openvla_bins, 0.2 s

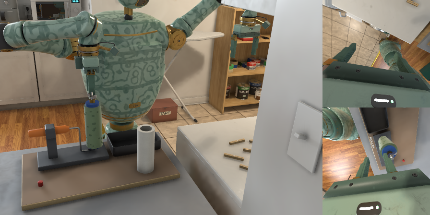R -236 -61 1078, -4 92 40, 32 39 -86, 40. L 352 -232 1376, -4 91 40, -86 18 -48, 110. Base. Camera 635, 4 -91 -40

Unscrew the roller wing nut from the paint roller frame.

118 130 121 128 128 128 93 128 128 128 128 128 128 255 128 128 128
